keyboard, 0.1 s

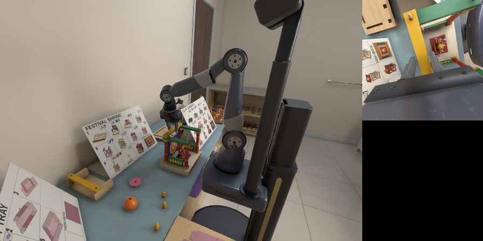R -35 420 875, 11 96 24, 91 0 -41, 36. Base. Camera 632, 1 39 92, 100 -3 0

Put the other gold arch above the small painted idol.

> a7 r8 s6 q2
